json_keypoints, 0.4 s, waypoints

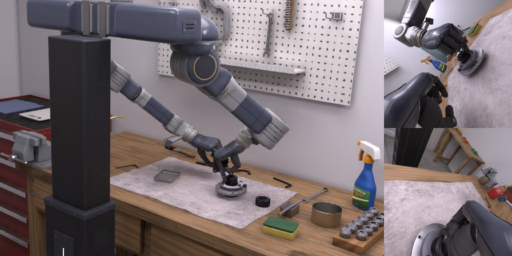R 455 -85 65, 0 0 -100, -63 78 0, 0, tips 21 43 80, 18 44 123, 6 43 74, -10 40 66, -22 39 60. L 571 21 56, 30 -42 -86, 9 91 -41, 8, tips 17 -31 106, 18 -64 107, 7 -44 74, -10 -40 66, -21 -39 59. Base. Camera -932 -956 677, 78 57 -26, 60 -80 4
{"right": {"points": [454.7, -85.1, 184.9, 460.9, -93.2, 64.9, 448.4, -77.7, 64.8], "thumb": [21.1, 43.4, 80.4], "index": [17.9, 44.0, 123.2], "middle": [6.0, 43.4, 74.4], "ring": [-10.0, 39.7, 66.4], "little": [-22.0, 38.9, 60.0]}, "left": {"points": [534.7, 70.4, 159.0, 572.4, 33.3, 50.4, 569.9, 7.7, 61.9], "thumb": [17.1, -30.8, 106.0], "index": [17.8, -64.1, 107.3], "middle": [6.7, -43.9, 74.4], "ring": [-9.6, -39.9, 65.7], "little": [-21.0, -39.1, 59.4]}, "base": [0.0, 0.0, 0.000]}

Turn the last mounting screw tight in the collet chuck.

{"right": {"points": [450.8, -89.5, 174.9, 447.1, -100.2, 55.0, 452.5, -80.9, 54.8], "thumb": [21.2, 44.2, 80.1], "index": [15.9, 52.6, 126.0], "middle": [6.1, 43.2, 74.6], "ring": [-10.0, 39.7, 66.3], "little": [-21.9, 38.9, 59.9]}, "left": {"points": [534.8, 70.2, 159.4, 572.5, 33.4, 50.7, 570.0, 7.5, 62.3], "thumb": [17.2, -30.7, 106.0], "middle": [6.7, -44.0, 74.4], "ring": [-9.7, -39.8, 65.7], "little": [-20.8, -39.1, 59.5]}, "base": [-0.1, -0.1, 0.000]}
